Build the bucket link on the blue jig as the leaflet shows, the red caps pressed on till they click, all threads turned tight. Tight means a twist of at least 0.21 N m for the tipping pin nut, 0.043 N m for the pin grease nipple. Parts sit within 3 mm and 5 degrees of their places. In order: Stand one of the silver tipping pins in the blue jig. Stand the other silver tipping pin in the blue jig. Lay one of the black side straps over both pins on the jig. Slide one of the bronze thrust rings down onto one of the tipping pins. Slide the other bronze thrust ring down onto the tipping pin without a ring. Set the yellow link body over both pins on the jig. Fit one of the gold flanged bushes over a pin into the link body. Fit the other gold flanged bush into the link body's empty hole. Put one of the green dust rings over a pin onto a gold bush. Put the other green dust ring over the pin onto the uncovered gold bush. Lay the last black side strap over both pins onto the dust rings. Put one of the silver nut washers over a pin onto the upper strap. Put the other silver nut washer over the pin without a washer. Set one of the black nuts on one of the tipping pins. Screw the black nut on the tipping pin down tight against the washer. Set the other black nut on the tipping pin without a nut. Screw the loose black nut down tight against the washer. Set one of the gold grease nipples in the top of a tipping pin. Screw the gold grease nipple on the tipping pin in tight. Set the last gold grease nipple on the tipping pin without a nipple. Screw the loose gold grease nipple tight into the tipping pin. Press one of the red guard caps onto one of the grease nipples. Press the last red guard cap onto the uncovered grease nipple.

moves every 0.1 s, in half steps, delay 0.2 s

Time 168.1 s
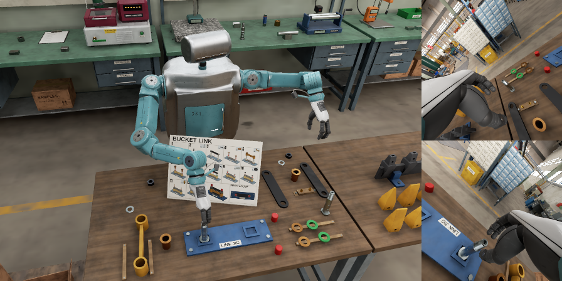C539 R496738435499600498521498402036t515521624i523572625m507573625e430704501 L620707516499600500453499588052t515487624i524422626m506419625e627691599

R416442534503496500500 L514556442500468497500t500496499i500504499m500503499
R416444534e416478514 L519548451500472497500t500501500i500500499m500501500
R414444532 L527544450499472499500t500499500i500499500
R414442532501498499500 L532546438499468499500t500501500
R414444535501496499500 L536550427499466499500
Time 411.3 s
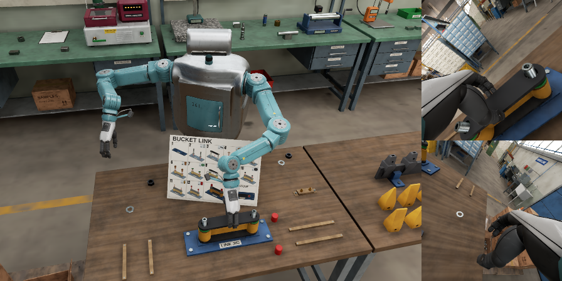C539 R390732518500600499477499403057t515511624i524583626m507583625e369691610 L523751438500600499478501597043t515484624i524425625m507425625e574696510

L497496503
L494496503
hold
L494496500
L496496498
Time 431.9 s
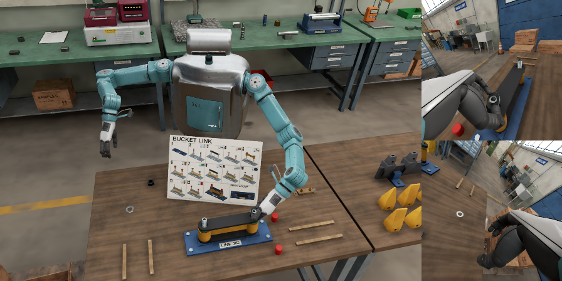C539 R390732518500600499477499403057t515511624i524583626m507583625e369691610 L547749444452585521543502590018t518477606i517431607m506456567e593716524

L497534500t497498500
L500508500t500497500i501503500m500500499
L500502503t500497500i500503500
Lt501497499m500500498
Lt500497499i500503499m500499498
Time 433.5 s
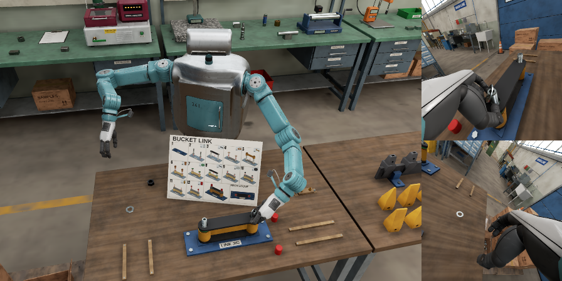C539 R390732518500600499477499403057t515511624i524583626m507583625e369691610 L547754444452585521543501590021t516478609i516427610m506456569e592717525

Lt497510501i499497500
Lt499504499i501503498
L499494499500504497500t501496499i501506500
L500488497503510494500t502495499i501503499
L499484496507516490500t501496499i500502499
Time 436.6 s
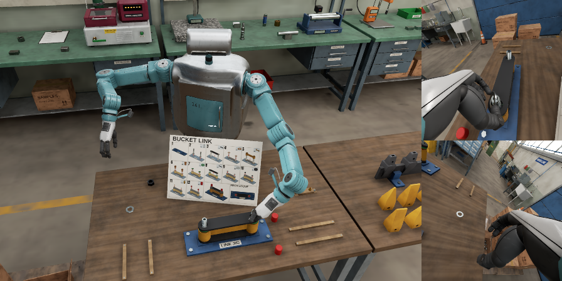C539 R390732518500600499477499403057t515511624i524583626m507583625e369691610 L548748443473589538562486577018t517476606i517431608m506456571e579703513

Lm500500497
hold
Lm500500497
hold
L500498500
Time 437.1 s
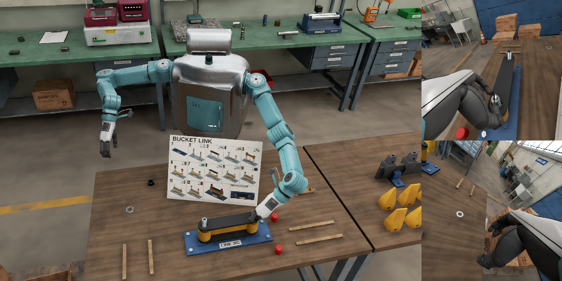C539 R390732518500600499477499403057t515511624i524583626m507583625e369691610 L548748443473589538562486577017t517476606i517431608m506456567e579703513

L500494500m500499498
L501490499
L500488497t500497500i500504499
L499492499497500497500t500497500i500503500
L497496503493500493500t501499501i500501501m500502511
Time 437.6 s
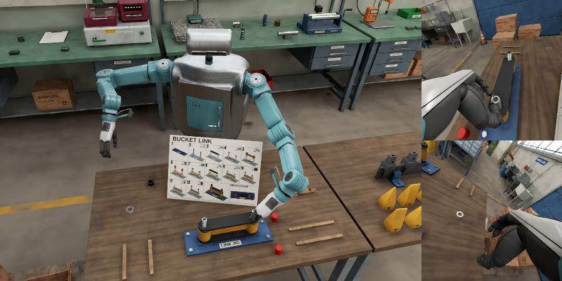C539 R390732518500600499477499403057t515511624i524583626m507583625e369691610 L548747443473589538562486577013t517473605i518437607m506455564e579702513

Lt501496501i500503502
Lt501496501i501504501
Lt500496500i500499500
Lt500496500
Lt500497500i499498500
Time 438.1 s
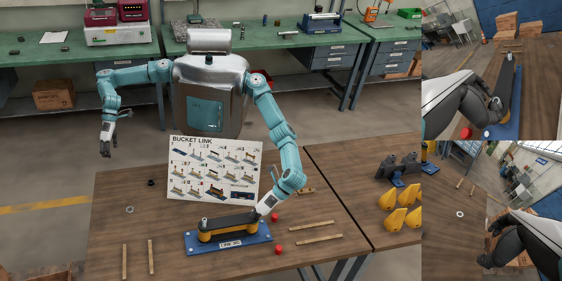C539 R390732518500600499477499403057t515511624i524583626m507583625e369691610 L548746443476591535561486578005t518468607i518440608m506457574e582704514

Lt500497500
Lt500497500
Lt500497500
hold
hold
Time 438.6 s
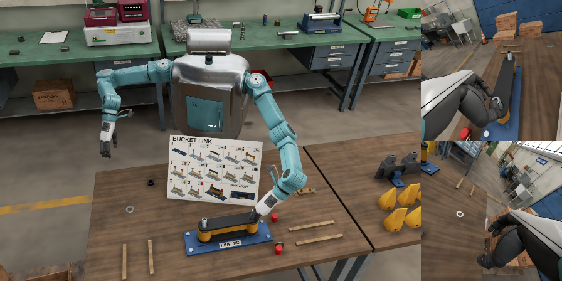C539 R390732518500600499477499403057t515511624i524583626m507583625e369691610 L548746443476591535561486578002t518464607i518438608m506457575e582704514

hold
Lt500499500
Lt500499500
Lt500498500
hold
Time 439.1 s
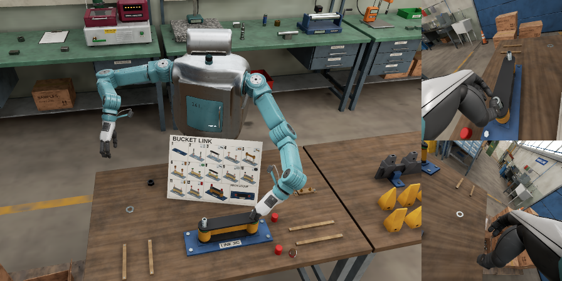C539 R390732518500600499477499403057t515511624i524583626m507583625e369691610 L548746443476591535561486578000t518462607i518438608m506457575e582704514

hold
hold
Lt500498500
Lt500497500
hold
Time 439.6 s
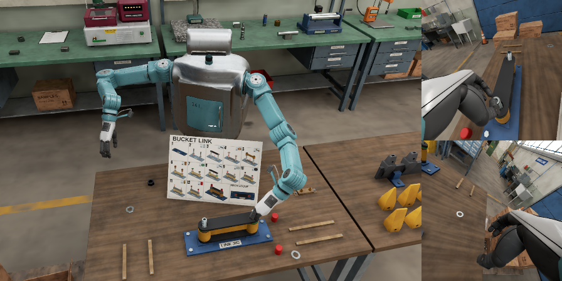C539 R390732518500600499477499403057t515511624i524583626m507583625e369691610 L548746443476591535561486578000t518461607i518438608m506457575e582704514

Lt500501499i500502499
Lt500499498i501504498m500500498
Lt500498500i501505500m500499500
hold
Li500504501m500500501
Li500505500
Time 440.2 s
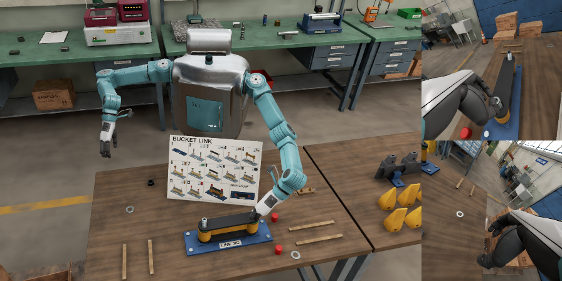C539 R390732518500600499477499403057t515511624i524583626m507583625e369691610 L548746443476591535561486578000t518458606i519442607m506457574e582704514

Li501505500
Lt500500499i501503499
Lt500497498m500500499
Li500502498m500500497
L500496500t500498499i500501499
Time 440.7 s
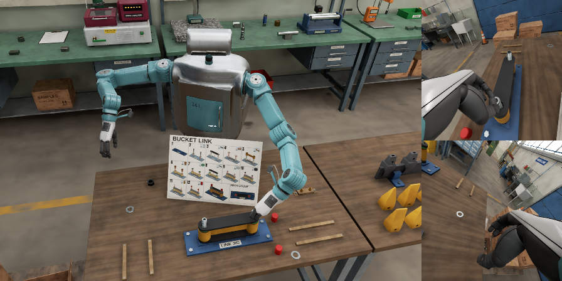C539 R390732518500600499477499403057t515511624i524583626m507583625e369691610 L548746443476591535561486578000t518458607i519446608m507457574e582704514

L500480500t499506502i499494500m500500499
L500464506497498497500t498519502i498483500m500500502
L495450521493494493500t498525500i497479499
L492446535489492488500t499521499i498483499
L488440551483488485500t499512499
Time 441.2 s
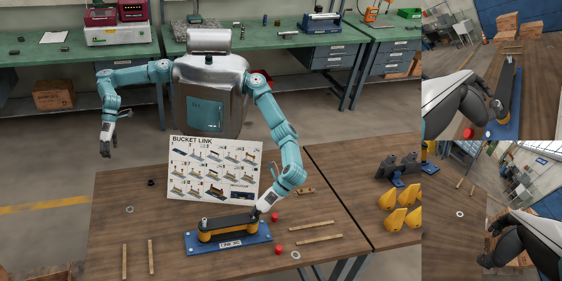C539 R390732518500600499477499403057t515511624i524583626m507583625e369691610 L547740444478592532559487579013t516472608i517431608m507457573e586705516

L483436563479484481500t500505499
L480432572476484481500t500502500
L480432572476484481500
L482442562479486481500
L485452551482488484500
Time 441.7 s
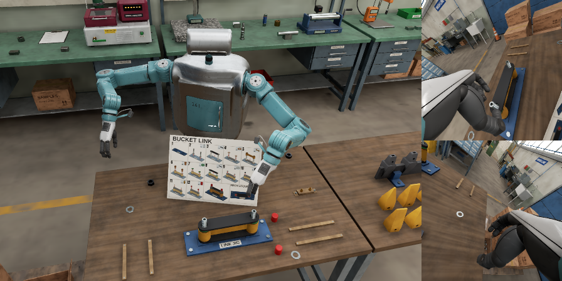C539 R390732518500600499477499403057t515511624i524583626m507583625e369691610 L544723460491599511546495589030t516484607i516422607m507457574e603705526

L488464537489492488500
L494476525493494493500
L495486513
L498494504
L499498501500500500500
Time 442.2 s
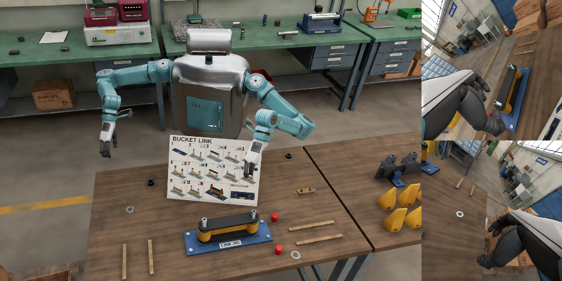C539 R390732518500600499477499403057t515511624i524583626m507583625e369691610 L542715468500600500539500592030t516484607i516422607m507457574e605702526

hold
hold
R500502500 L500504500
R500514500e500526497 L500516497501500499500e497516497
R499532499e500556494 L500532497e496538493
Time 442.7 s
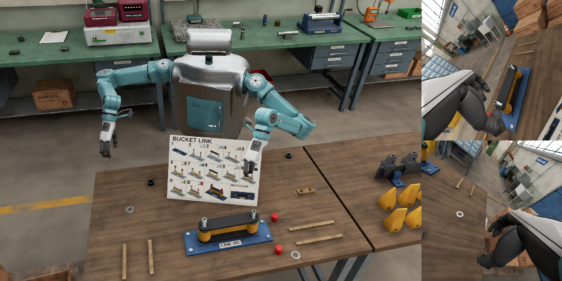C539 R390732518500600499477499403057t515511624i524583626m507583625e369691610 L542715468500600500539500592030t516484607i516422607m507457574e605702526

R500550497e500574494 L499548499e495556491
R500556497e500574494 L499556499e499560496
R500552500500500500500e500568494 L500552500e500554494
R500548503e499564496 L500548500e500552494
R500544500e499562496 L500544500e500550492
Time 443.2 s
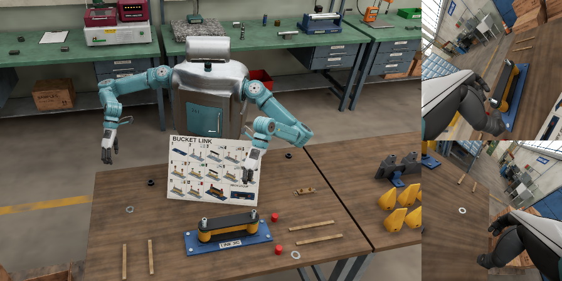C539 R390744518500600500477500403057t515511624i524583626m507583625e369708609 L542727468500600500539500592030t516484607i516422607m507457574e604715525

R500536500e499560493 L500536500e499548490
R500522500e499554493 L501522501e497540489
R501506501e500534494 L500506503e497520491
hold
hold
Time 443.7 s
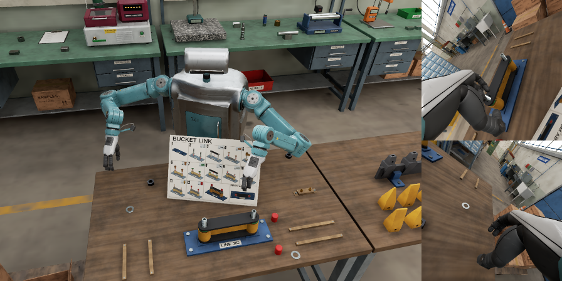C539 R390752518500600500477500403057t515511624i524583626m507583625e369722608 L542734468500600500539500592030t516484607i516422607m507457574e604725522

hold
hold
L509508492500496503500
L520516483500490506500
L539528471498482510500
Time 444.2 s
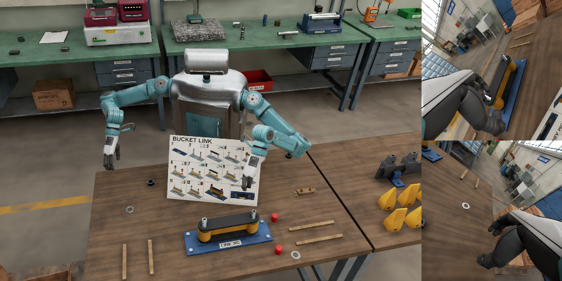C539 R390752518500600500477500403057t515511624i524583626m507583625e369722608 L543735468500600500538500593030t516484607i516422607m507457574e604725523

L552538462498476513500
L560546453498470516500
L565550449497466517500
L569552448497466517500
L569552448497466517500
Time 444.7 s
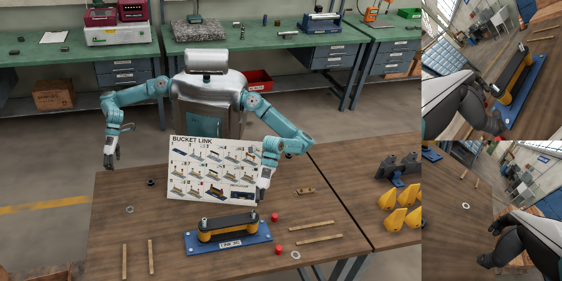C539 R390752518500600500477500403057t515511624i524583626m507583625e369722608 L555745457488599498516504599030t516484607i516422607m507457574e611727531

L569552448497466517500
L569552448497466517500
L569552448497466517500
L566552448497466517500
L566552448497464517500
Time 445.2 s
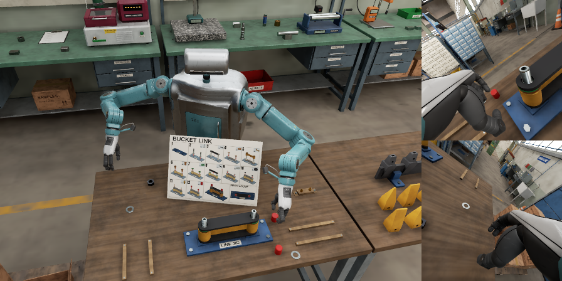C539 R390752518500600500477500403057t515511624i524583626m507583625e369722608 L573758443474596490484506599030t516484607i516422607m507457574e612732536

L565552449497464517500
L563552450498466516500
L562548452498470516500
L552540459497474514500
L540532467497478511500
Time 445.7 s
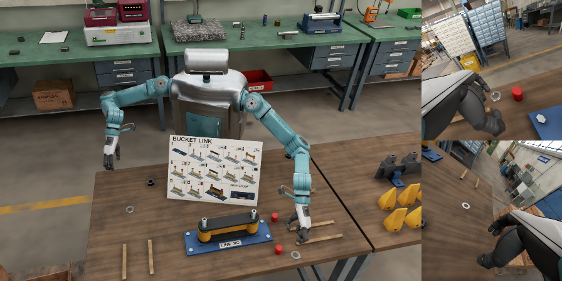C539 R390752518500600500477500403057t515511624i524583626m507583625e369722608 L590771429464591480455502589030t516484607i516422607m507457574e606738533

L527524477498482507500
L517514483498488504500
L509508492
hold
hold
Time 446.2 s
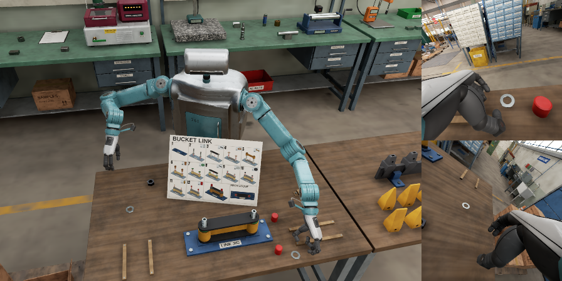C539 R390752518500600500477500403057t515511624i524583626m507583625e369722608 L596777423461588474443499582030t516484607i516422607m507457574e602739529

hold
hold
L490502493
L481502485
L468506478
L462510475501500499500
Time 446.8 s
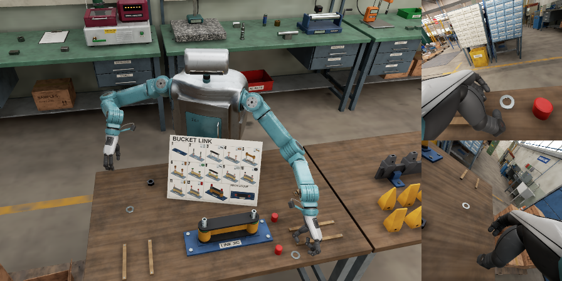C539 R391752518500600500477500403057t515511624i524583626m507583625e369722608 L595777422461588473443500582030t516484607i516422607m507457574e600739528

L471520481
L486528491
L497528497
L499518499499498499500
L500510500
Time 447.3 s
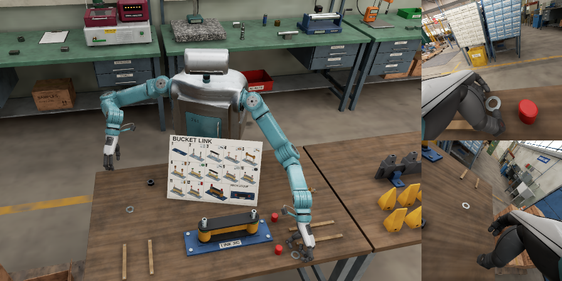C539 R391752518500600500477500403057t515511624i524583626m507583625e369722608 L589782418461588474444500583030t516484607i516422607m507457574e594741524

L499504501500500500500
L500504500
hold
hold
Lt500495499i500505500
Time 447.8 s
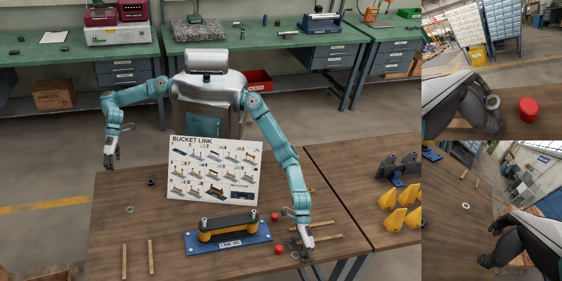C539 R390752518500600500477500403057t515511624i524583626m507583625e369722608 L589783418462588474443500582030t516484607i516422607m507457574e594741524

hold
hold
Lt500496500i500505500
hold
L500502500i500505500
Lt500498500i500505500
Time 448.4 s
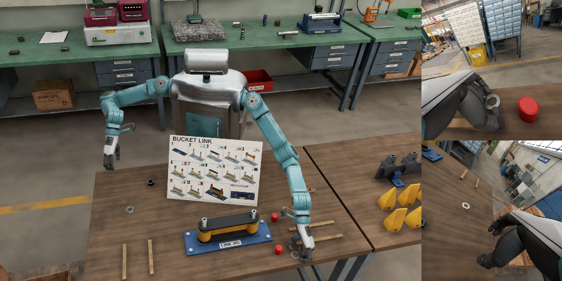C539 R390752518500600500477500403057t515511624i524583626m507583625e369722608 L589783418462589474443500582021t517479606i517429607m507457574e594741524

Lt500499500i500500501
Lt499501499i500501499
L500504500t500498499i501503498m500500497
hold
Lt500497500i501505499m500500497
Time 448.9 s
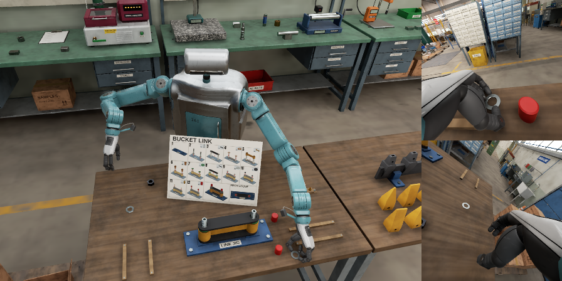C539 R390752518500600500477500403057t515511624i524583626m507583625e369722608 L589783418462589474443500582019t517478606i517431607m507457574e594741524

Lm500500497
Lm500500497
Lm500500497
hold
Lm500500497
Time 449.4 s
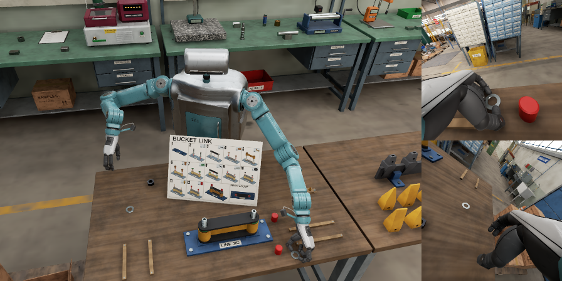C539 R390752518500600500477500403057t515511624i524583626m507583625e369722608 L589783418462588474443500582019t518478607i517431608m507457569e594741524

Lt499497499i500506499m500500497
hold
L500500500
L500496500i501505498m500499499
L500488500
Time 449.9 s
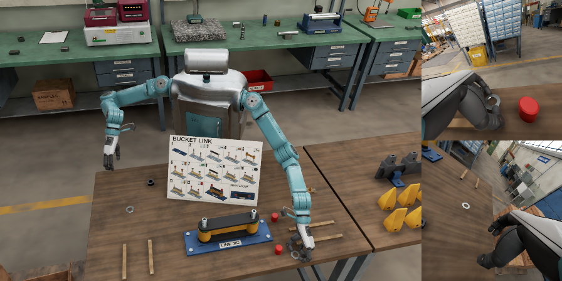C539 R390752518500600500477500403057t515511624i524583626m507583625e369722608 L589783418462588474443500582018t517478607i517432608m507457565e594741524

L500470500t499498499i501504498
L500454500m500500501
L496440501500502500500m500500503
L490432504500506500500
L474438516500518500500
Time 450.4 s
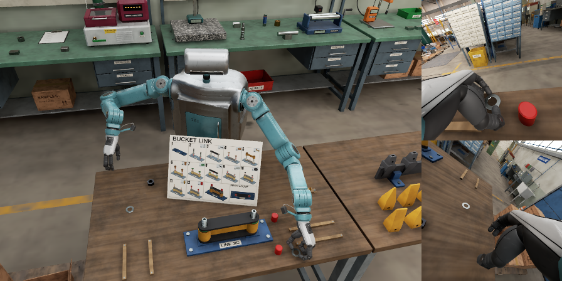C539 R391752518500600500477500403057t515511624i524583626m507583625e369722608 L589776418462589474443500582019t517477607i517432608m507456565e596739524

L458448529500530500500
L448454536500536500500
L445454536500536500500
L444456537501538501500t500498498
L444456537501538501500i501505498
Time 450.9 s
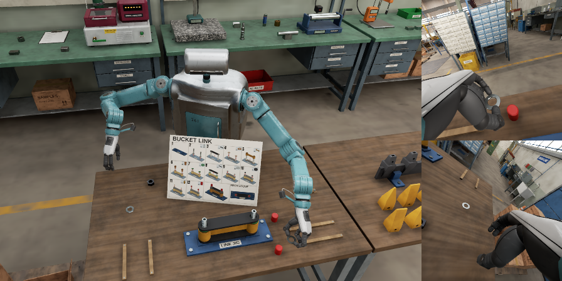C539 R391752518500600500477500403057t515511624i524583626m507583625e369722608 L579762425458589482462501592019t517477607i517432608m507456567e601736527

L444456537501538501500t500497498m500500499
L444456534501536501500i501506498m500500498
L446456533500536500500
L447458534500536500500i500505498m500500498
L454464530501530501500i500506498
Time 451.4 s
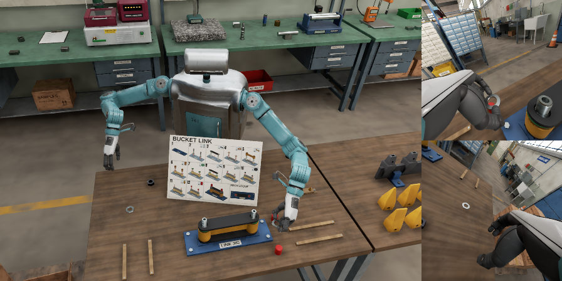C539 R390752518500600500477500403057t515511624i524583626m507583625e369722608 L565750435454589497494500600019t517477607i518431608m507456566e603734526

L464470523501524501500
L474478516500518500500
L483486511500512500500t499499499i501504498m500500501
L491494505m500500502
L497498500501502501500m500500503
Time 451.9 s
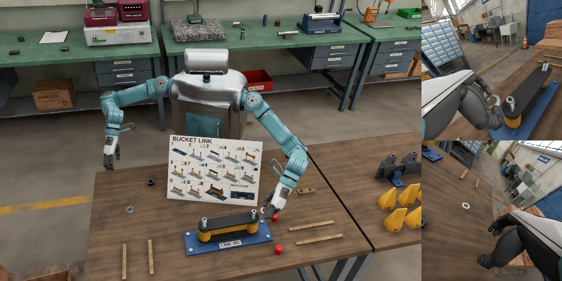C539 R390752518500600500477500403057t515511624i524583626m507583625e369722608 L555742442455589507516500599018t517477607i517431609m507456564e602732524

L500500500
hold
hold
hold
L489504503497500500500
L476506504
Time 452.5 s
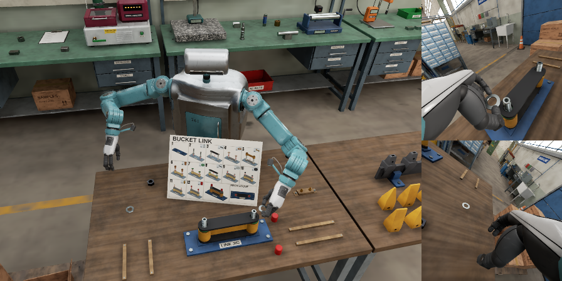C539 R391752518500600500477500403057t515511624i524583626m507583625e369722608 L554742442454589509518500598019t517477607i517432608m507456567e601732523

L466510505
L462512506499500499500
L472518505
L486516503497500500500
L494512500
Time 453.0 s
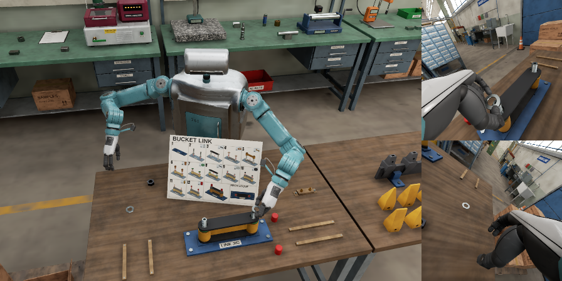C539 R390752518500600500477500403057t515511624i524583626m507583625e369722608 L547745444455589507518501598019t517477607i517432608m507456567e599734524

hold
L500500500
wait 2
L500502500
L499504499
L499506499
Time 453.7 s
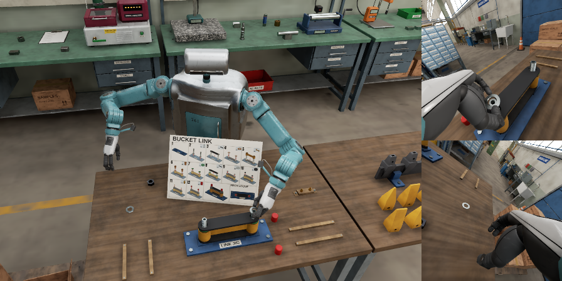C539 R391752518500600500477500403057t515511624i524583626m507583625e369722608 L546746444455589506518502598019t517477607i517432608m507456567e599735524

L500506500
hold
hold
hold
hold
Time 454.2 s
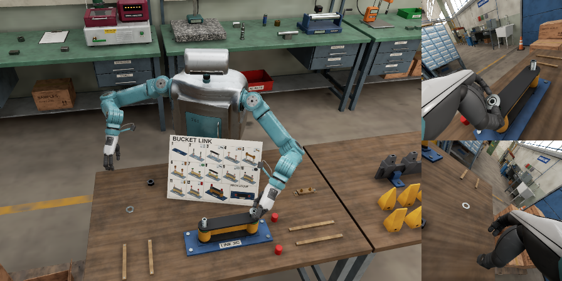C539 R390752518500600500477500403057t515511624i524583626m507583625e369722608 L546747444455589506518502598019t517477607i517432608m507456567e599736524

hold
L500508500
L500516500
L500526500
L500532500
L500530500
L500522500
L500510500
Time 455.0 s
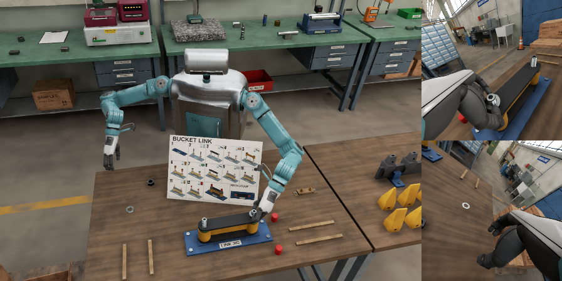C539 R390752518500600500477500403057t515511624i524583626m507583625e369722608 L546753444455589506518502598019t517477607i517432608m507456567e599738526

hold
hold
Rt500499501i500501500m500499500
Rt500495501i498507501m499490497
Rt500487501i495515500m498474482
Rt500481499i494519498m499463460
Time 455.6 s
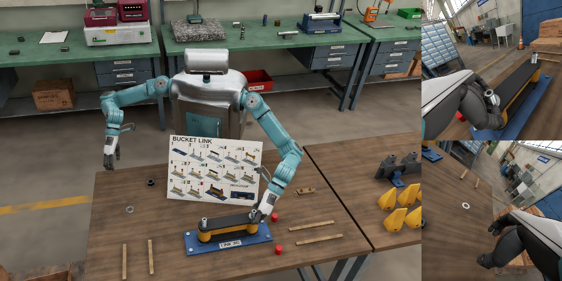C539 R390752518500600500477500403058t515510624i524583626m507582625e369722608 L546755444455589506518502598019t517477607i517431608m507456567e599739527

Rt501483498i494516497m501473456
Ri496509498
hold
Rm500499495
Rm500500498
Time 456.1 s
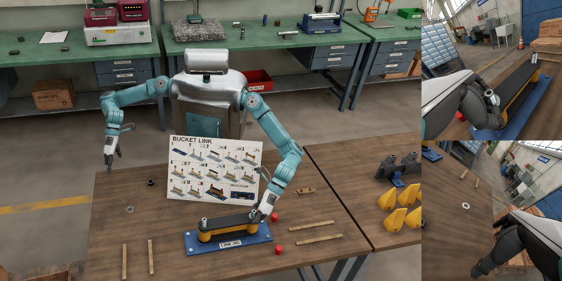C539 R390752518500600500477500403071t516489623i516606624m506544577e369722608 L546755444455589507518502598019t517477607i517431608m507456567e599739527

Lt500499500i500502499
Lt499500500i500501500
Lt500501500i500499500
Lt500502500i500498500
Lt500503500i500497500
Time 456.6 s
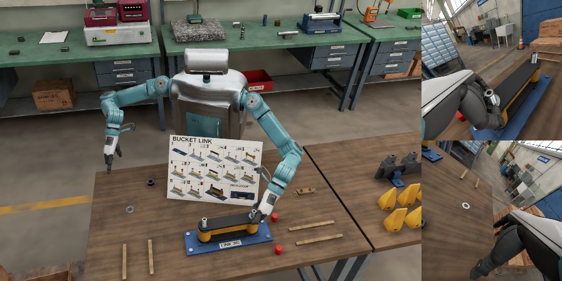C539 R390752518500600500477500403072t516488623i515606624m506544575e369722608 L546755444455589507518502598019t517477607i517431608m507456567e599739527

Lt499504500i499496500
Lt497507501i499494500m500501503
Lt497507501i499494499m500501505
Lm500501505
Lt499504500i500499499m500500504
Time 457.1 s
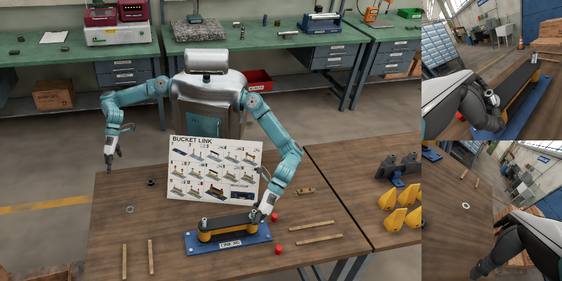C539 R390752518500600500477500403072t516488623i515606624m506544575e369722608 L546754444455589506518502598028t516483607i516424608m507457570e599739527

R502504493499500499500t499510501i499495501 L503500500
R505510485499498496500t499515501i499489502 L507490499
R511520468499496490500t500515498i500488501 L514470497t501498499
R515530449498496483500t500511493i500486495 L524450496t501497499
R520540431498494477500t500511486i500489491 L530440496t501497499
